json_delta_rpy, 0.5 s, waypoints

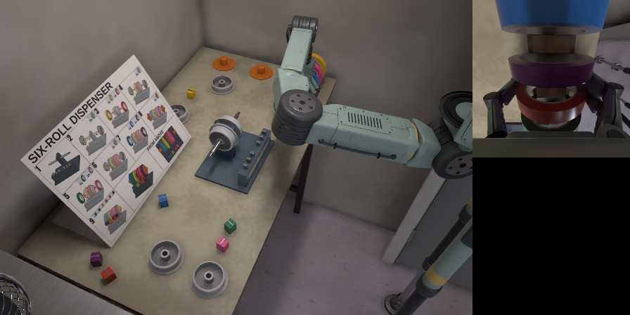R 704 -89 53, 0 -1 -100, -95 -31 0, 104. Base. Camera 180 765 864, 45 -49 -74, -74 -67 -1

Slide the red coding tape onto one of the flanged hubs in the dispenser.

{"arm": {"position": {"x": 0.0, "y": 0.7, "z": 21.4}, "rotation": {"roll": 0.6, "pitch": -0.1, "yaw": 0.0}, "grip": 0.78}}
